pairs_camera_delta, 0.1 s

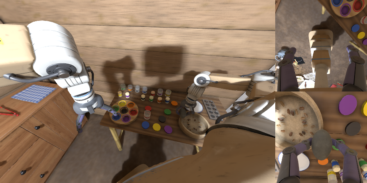R 330 165 673, 0 74 67, -98 -14 15, 35, tips 0 -25 144, 0 27 145. L -165 127 390, 0 74 67, 85 -35 39, 126, tips 0 75 146, 0 -74 147. Base. Head -32 42. Camera 676, 0 -74 -67

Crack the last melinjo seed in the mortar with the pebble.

R: position x=+0 y=-1 z=+0 grip=-15 thumb thumb_x=+0 thumb_y=+31 thumb_z=-14 index index_x=+0 index_y=-47 index_z=-27 | L: position x=+0 y=+0 z=+0 | base forward=+0 left=+0 turn_left=+0.0
